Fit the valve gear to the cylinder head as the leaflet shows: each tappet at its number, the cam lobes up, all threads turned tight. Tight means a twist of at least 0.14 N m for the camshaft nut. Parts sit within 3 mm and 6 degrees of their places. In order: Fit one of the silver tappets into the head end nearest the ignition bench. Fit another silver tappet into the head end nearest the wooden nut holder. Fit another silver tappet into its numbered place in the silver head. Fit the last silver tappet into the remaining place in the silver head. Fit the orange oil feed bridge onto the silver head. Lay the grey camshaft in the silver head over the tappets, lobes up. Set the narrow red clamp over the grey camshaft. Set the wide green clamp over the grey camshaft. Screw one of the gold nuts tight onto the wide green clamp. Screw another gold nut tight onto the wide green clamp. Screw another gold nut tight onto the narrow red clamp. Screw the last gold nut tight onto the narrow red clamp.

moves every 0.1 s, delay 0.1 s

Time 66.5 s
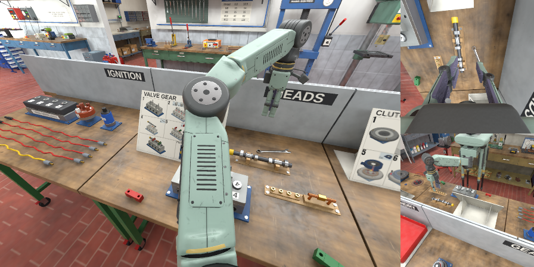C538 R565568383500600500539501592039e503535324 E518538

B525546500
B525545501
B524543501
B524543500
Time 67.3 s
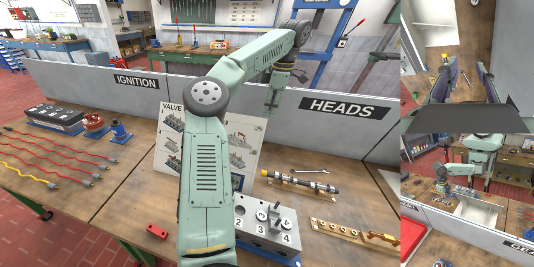C538 R565568383500600500539501592039e502535325 E518538

B516529501
B514524500
B511519500
B509516500
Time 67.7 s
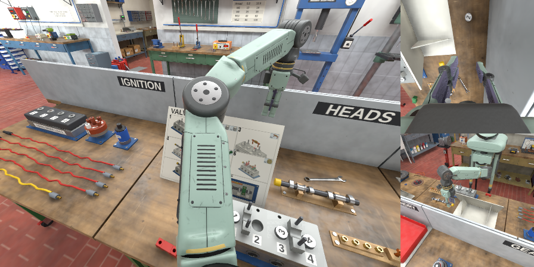C538 R565568383500600499539501592039e502535325 E518538

B506512500
B503506500
hold
hold
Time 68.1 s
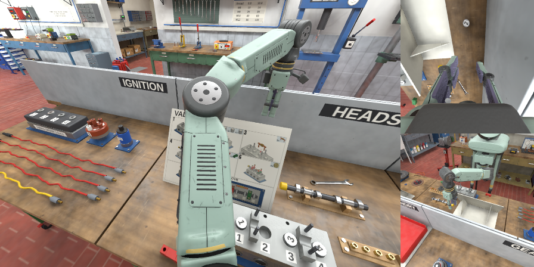C538 R565568383500600500539501592039e501535326 E518538

hold
hold
R492510502500499500500
R483522505500498500500
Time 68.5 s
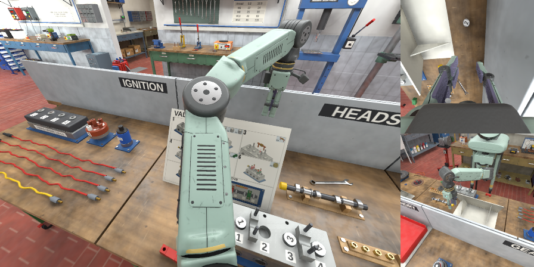C538 R565569383500600500539500592039e501535326 E518538

R471537509500497500500
R464546510500497500500
R460551510500496500500
R464548509500496499500
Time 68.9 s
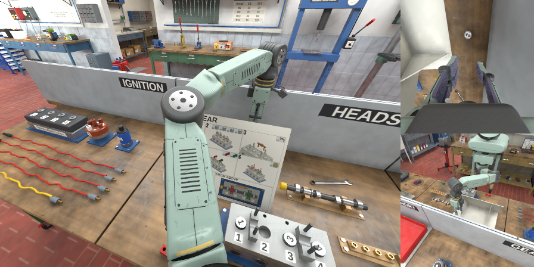C538 R550587387499600500534500594039e485543327 E518538

R474542507
R488532504
R497520501
R500509500
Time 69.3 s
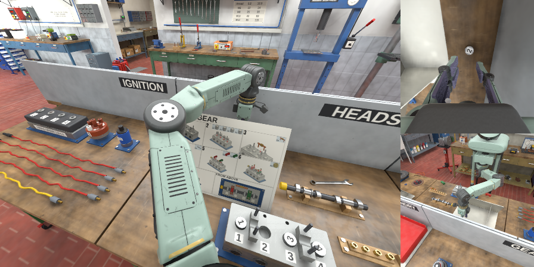C538 R543602389500600500532500595039e477549328 E518538

R500503500
hold
hold
hold
Re503490498
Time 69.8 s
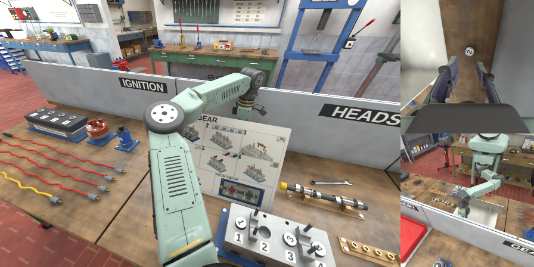C538 R543603389500600500532500595039e477550328 E518538

Re505479494
Re507471491
Re510470491
Re512471490
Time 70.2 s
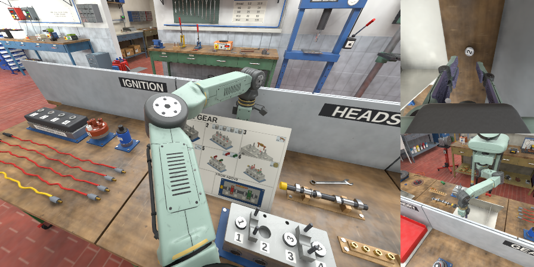C538 R543603389500600500532500595039e479542326 E518538

Re514472490
Re514475490
hold
hold
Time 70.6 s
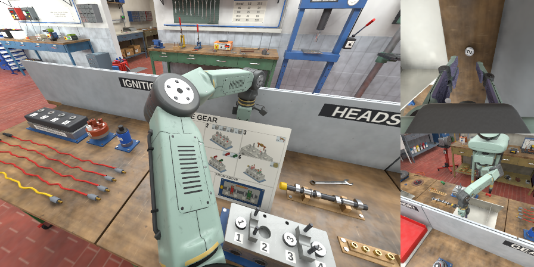C538 R543603389500600500532500595039e485530321 E518538

Re503497499
hold
hold
R497499503500500501507
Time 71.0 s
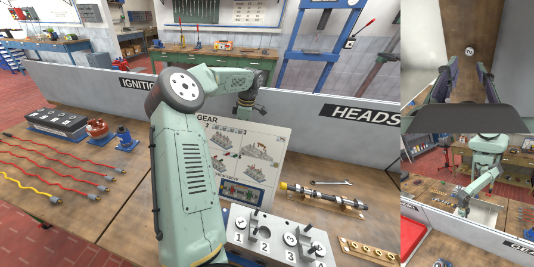C538 R543602389500600500532500595039e486529320 E518538

R496498506e498508505
R497499506e496511506
R498502503e496509504
hold
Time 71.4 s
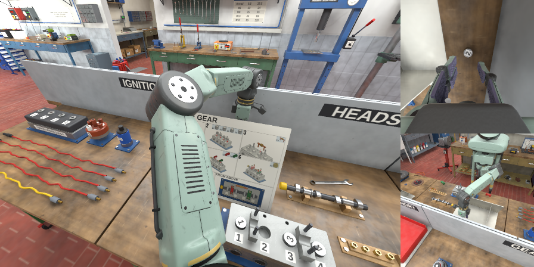C538 R542602391499600500532500595046e485532322 E518538

hold
hold
hold
hold
Re503496499
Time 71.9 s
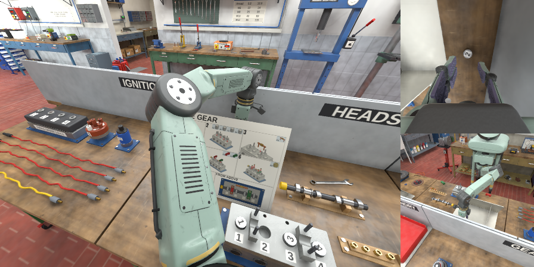C538 R542602391499600500532500595046e484532322 E518538

Re505493498
hold
hold
hold
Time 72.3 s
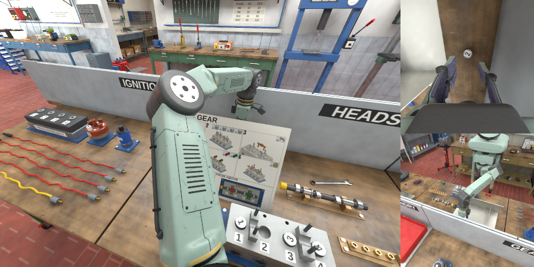C538 R542602391499600500532500595046e486531322 E518538

R500510500
R500520501500499499500e492516507
R499531501e487527512
R499535501500499500500e487532513
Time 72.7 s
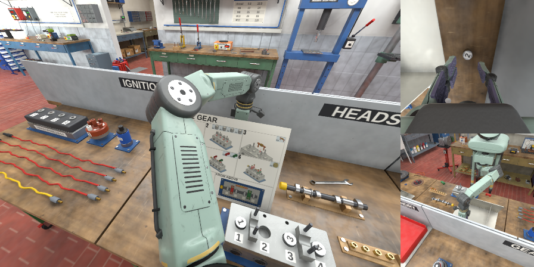C538 R542610391500600500531500595046e483537324 E518538

R500529500e490528510
R500520500e492523507
R499509501e495514504
R500503500
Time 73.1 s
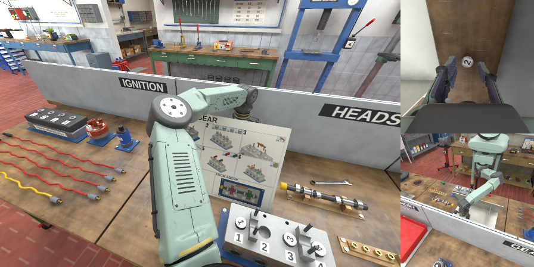C538 R542619391499600500531500595046e479546327 E518538

hold
hold
hold
Re505489497
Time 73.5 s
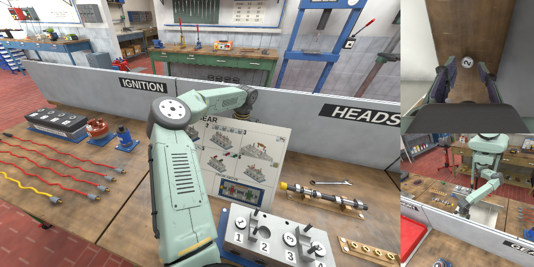C538 R542619391500600500531500595046e479547327 E518538

Re511479495
Re514475493
Re515476493
Re516478493
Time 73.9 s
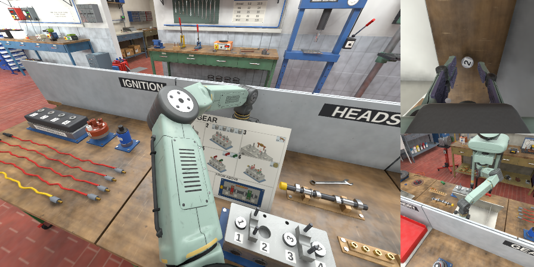C538 R542619391499600500531500595046e483540326 E518538

Re514483494
hold
hold
hold
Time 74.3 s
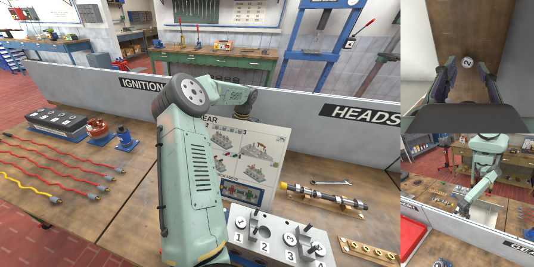C538 R542619391500600500531500595046e488533323 E518538

R500504500
R500508500
R500510500e495509504
R500509500e494511505
R499508500e494510504
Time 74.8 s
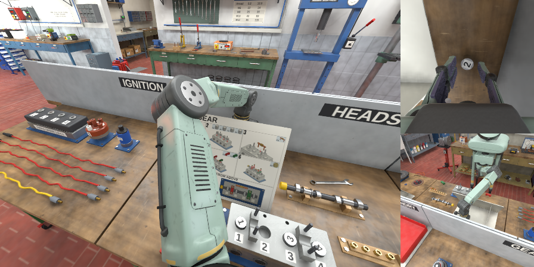C538 R542621391500600500531500595046e487535324 E518538

R500505500e495508503
R500503500e495507502
Re496506502
hold
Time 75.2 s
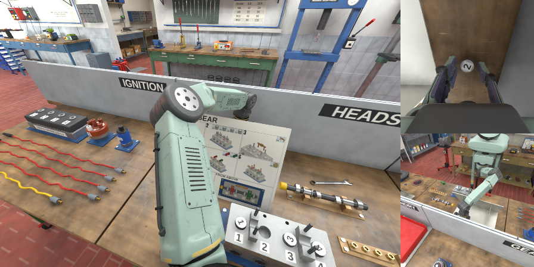C538 R542624391500600500531500595046e485538325 E518538

hold
hold
R500500500500500500460
R500500500500500500460
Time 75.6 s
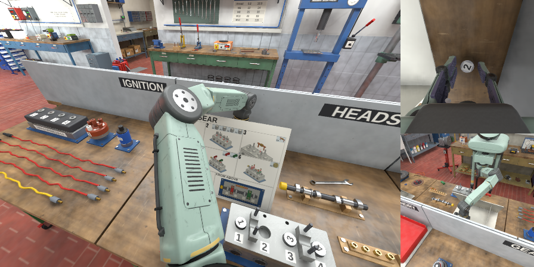C538 R542624391500600500531500595046e484539326 E518538

R500500500500500500460
R500500500500500500461
hold
hold
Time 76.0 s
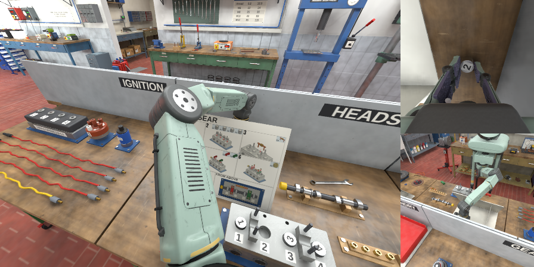C538 R542624391500600500531500595028e484539326 E518538

hold
hold
hold
hold
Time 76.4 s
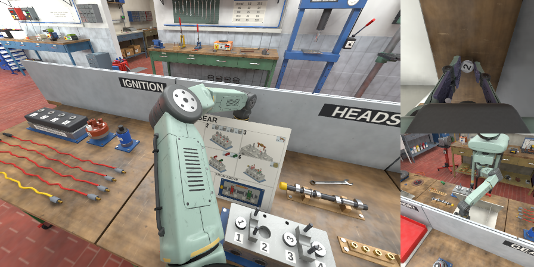C538 R542624391499600500531500595028e484539326 E518538

R500493500e497501500
R500481500e493503500
R501463500e489505499
R501446499e490506500
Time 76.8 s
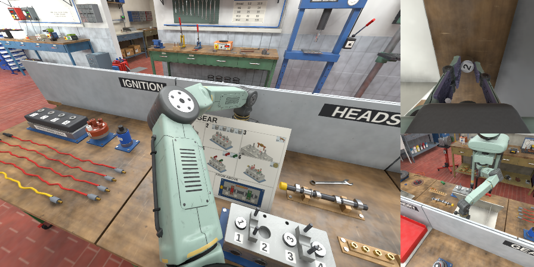C538 R542619391499600500531500595028e483540326 E518538

R513445492e497509503
R533459480e508513508
R549471471e520506508
R554475468
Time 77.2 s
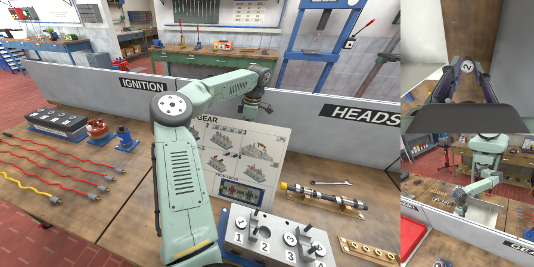C538 R554598384500600500531500595028e484544327 E518538

R555474467
R555474467500499499500
R552476468499496499500e535493501
R549478470499492500500e535499501
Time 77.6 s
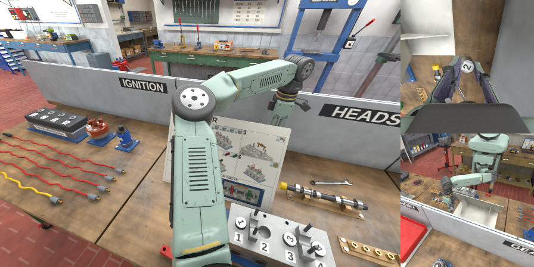C538 R574588372500600500530500596028e494539328 E518538

R540482476500492500500e532498500
R528487483500494500500
R516492490500496499500
R506497497
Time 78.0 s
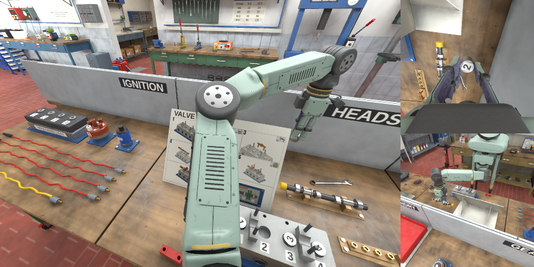C538 R589581363499600499520501598028e507538328 E518538

hold
R500500500500500500500
hold
B497498500
B487493500
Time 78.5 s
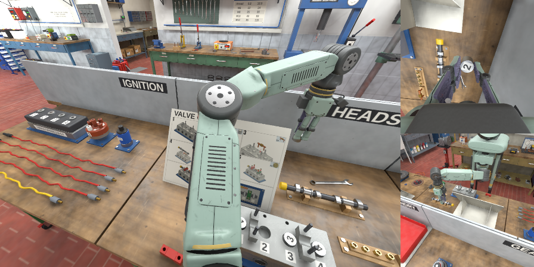C538 R590581363500600499519501598028e509538327 E518538

B473487500
B460481500
B452477501
B447474501
